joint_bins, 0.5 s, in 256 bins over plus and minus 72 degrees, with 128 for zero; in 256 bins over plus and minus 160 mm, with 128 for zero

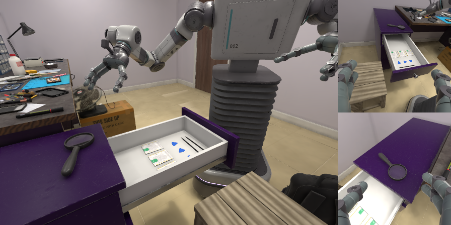R joints -11 43 43 124 -130 65 -85, 547 -510 285, 76 -13 -63, -14 -99 3, 97, tips 0 -58 146, 12 57 147, -12 57 147. L joints 19 45 -6 136 -100 66 -109, 448 80 345, 33 -79 -52, -89 -44 11, 126, tips 0 75 145, 12 -74 147, -12 -74 147. Torso joints 136. Camera 1001 -160 423, -88 -24 -42, -25 97 -3

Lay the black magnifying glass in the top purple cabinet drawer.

162 132 86 103 91 124 153 205 128 128 128 128 128 128 128 128 128 128 128 128 128 128 128 128 255 128 128 128 128 128 128 128 128 128 128
